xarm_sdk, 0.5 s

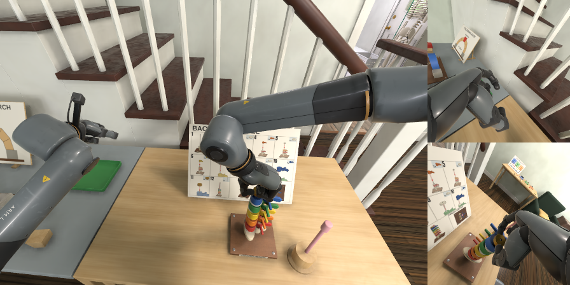R 437 -98 1002, -1 1 -100, 3 -100 -1, 10, tips 16 28 107, 26 64 108, 6 44 64, -13 42 57. L 583 354 1084, 66 -39 -64, -42 -90 11, 26, tips 17 -17 108, 27 -76 110, 6 -44 75, -13 -41 66. Base. Head 3 39. Camera 136 5 1422, 77 4 -63, 5 -100 0
right.set_servo_cartesian([437.4, -97.5, 1002.0, -179.3, 0.3, 2.0])
right.set_gripper_position(86)
right.move_thumb(15.7, 28.3, 107.0)
right.move_index(25.6, 64.5, 108.1)
right.move_middle(5.6, 44.5, 64.1)
right.move_ring(-13.5, 42.2, 56.5)
left.set_servo_cartesian([583.4, 354.4, 1083.6, 169.9, -49.7, -17.5])
left.set_gripper_position(231)
left.move_thumb(17.3, -17.2, 108.0)
left.move_index(26.6, -75.5, 109.6)
left.move_middle(5.6, -44.1, 74.5)
left.move_ring(-13.1, -40.5, 66.2)
base.move(0.0, 0.0, 0.0)
head.move(2.9, 39.2)

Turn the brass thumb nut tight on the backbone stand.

right.set_servo_cartesian([435.9, -97.4, 1001.8, -179.5, 0.6, -7.6])
right.set_gripper_position(0)
right.move_thumb(19.6, 44.4, 100.9)
right.move_index(24.6, 49.5, 100.8)
right.move_middle(5.6, 44.6, 64.1)
right.move_ring(-13.4, 42.2, 56.4)
left.set_servo_cartesian([582.9, 353.8, 1084.2, 169.9, -49.7, -17.6])
left.set_gripper_position(235)
left.move_thumb(17.4, -17.2, 108.0)
left.move_index(26.9, -75.5, 109.5)
left.move_middle(5.6, -44.1, 74.6)
left.move_ring(-13.3, -40.5, 65.9)
base.move(0.1, 0.0, 0.0)
